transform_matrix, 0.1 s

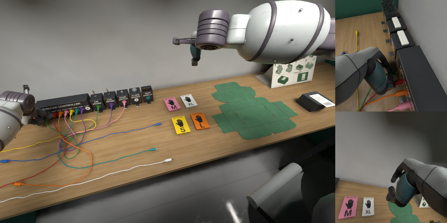R 662 -421 368, 29 -19 -94, 77 -53 35, 6, tips 24 40 133, 26 78 136, 9 54 93. L 960 371 35, 32 -39 -86, -12 -92 37, 0, tips 25 -43 133, 27 -71 136, 9 -56 78. Base. Head -27 47. Camera 181 -37 655, 61 -31 -73, -45 -89 0
right matrix: 0.564 0.774 0.288 0.662 0.826 -0.529 -0.194 -0.421 0.002 0.347 -0.938 0.368; gripper: 0.006; thumb: 0.024 0.040 0.133; index: 0.026 0.078 0.136; middle: 0.009 0.054 0.093
left matrix: 0.940 -0.119 0.321 0.960 0.017 -0.920 -0.391 0.371 0.341 0.372 -0.863 0.035; gripper: 0.000; thumb: 0.025 -0.043 0.133; index: 0.027 -0.071 0.136; middle: 0.009 -0.056 0.078
base: 0.000 0.000 0.000
head: -0.470 0.821

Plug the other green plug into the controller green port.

right matrix: 0.563 0.774 0.288 0.661 0.826 -0.529 -0.194 -0.420 0.002 0.347 -0.938 0.369; thumb: 0.023 0.039 0.133; index: 0.026 0.077 0.136
left matrix: 0.939 -0.119 0.322 0.963 0.017 -0.921 -0.390 0.370 0.343 0.371 -0.863 0.034; thumb: 0.026 -0.049 0.131; index: 0.028 -0.065 0.133; middle: 0.009 -0.055 0.078
